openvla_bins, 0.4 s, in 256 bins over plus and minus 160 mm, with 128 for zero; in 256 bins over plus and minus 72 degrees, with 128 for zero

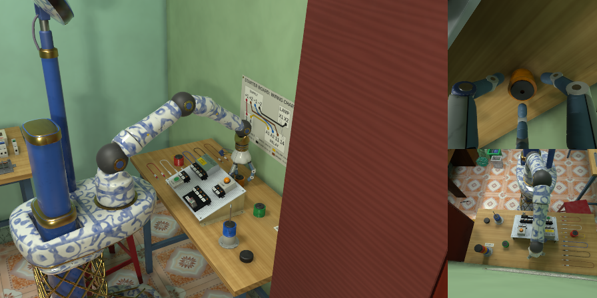R 73 130 1961, -4 88 47, 66 -33 67, 71, tips 0 -43 147, 38 22 147, -38 22 146. Base. Camera 1862, 4 -88 -47

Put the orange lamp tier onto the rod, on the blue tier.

127 133 130 128 128 128 86 128 137 127 117 122 126 139 122 126 128 128 128
